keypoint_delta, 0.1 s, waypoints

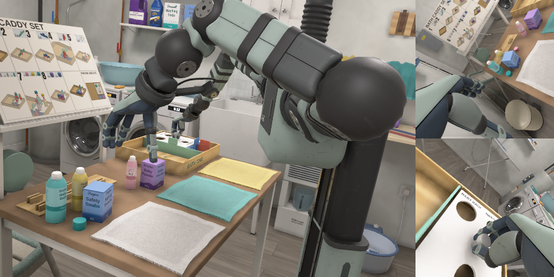R -87 413 1558, -6 100 -3, -75 -2 66, 0, tips 13 31 103, 22 48 106, 4 38 103, -9 36 47. L -107 195 613, 0 100 0, 77 0 -63, 81, tips 13 10 103, 18 -89 104, 3 -89 105, -11 -90 102. Base. Camera 480, 3 25 97, 99 -12 0

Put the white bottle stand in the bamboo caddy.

R499510500502500501502500501t507530483i491470482m500499500r500499501 L500500499500500500500500500 B500500500
